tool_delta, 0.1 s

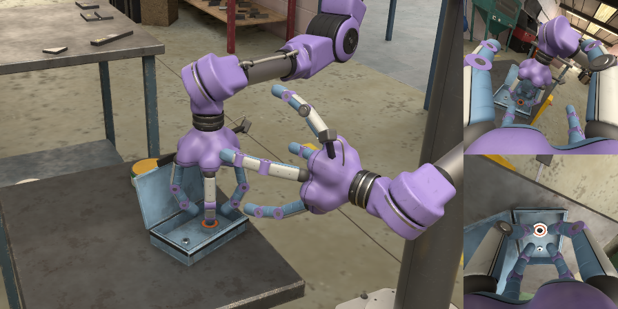R -39 623 990, 0 100 -1, 6 -1 -100, 43, tips 0 -31 179, 32 0 179, 0 31 179, -31 0 179. L 64 458 909, -78 -2 62, 21 -95 23, 195, tips 0 110 179, 110 0 179, 0 -110 178, -110 0 179. Camera 683, 0 45 89, 100 -1 0

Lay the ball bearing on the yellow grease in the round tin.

R499500518500500501501t500500500i500500500m500500500r500500500 Lt500500500m500500500
